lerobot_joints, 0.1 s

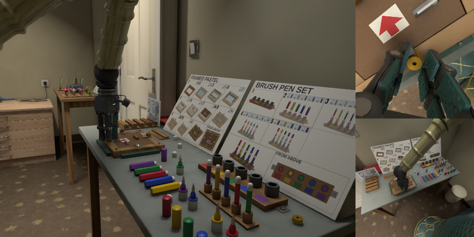R joints 132 12 46 120 -60 -47 141, 570 47 852, 0 0 -100, -88 -47 0, 24. Torso joints 522. Camera 161 -872 1124, 61 76 -21, 78 -62 2
{"j1.pos": 132.3, "j2.pos": 12.0, "j3.pos": 46.4, "j4.pos": 119.5, "j5.pos": -59.5, "j6.pos": -47.4, "j7.pos": 140.6, "grip.pos": 21, "t1.pos": 521.6}

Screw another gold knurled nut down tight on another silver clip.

{"j1.pos": 128.8, "j2.pos": 14.9, "j3.pos": 50.0, "j4.pos": 119.6, "j5.pos": -64.2, "j6.pos": -51.4, "j7.pos": 118.3, "grip.pos": 21, "t1.pos": 522.2}
